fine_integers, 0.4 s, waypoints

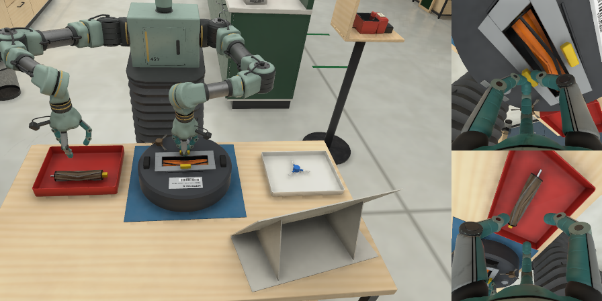R 496 -304 947, 0 0 -100, -100 1 0, 66, tips 0 -41 147, 35 20 147, -35 20 147. L 480 69 904, -7 1 -100, 99 -11 -7, 5, tips 0 16 145, 2 -6 145, -7 -5 143. Base. Camera 1431 58 1720, -75 12 -65, 11 99 6
49574,-30418,94679,-22071,22337,-13,6568,0,-4100,14684,3539,2046,14690,-3512,2044,14696,48047,6866,90401,-22995,-20581,792,476,0,1597,14510,202,-583,14510,-748,-499,14291,0,0,0

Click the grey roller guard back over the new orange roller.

49569,-30427,94676,-22081,22345,-32,6611,0,-4076,14680,3552,2043,14683,-3548,2055,14701,48380,7201,90189,-22992,-20574,810,2964,0,-1200,12660,-2741,1598,11197,2112,1223,11735,6,12,-1
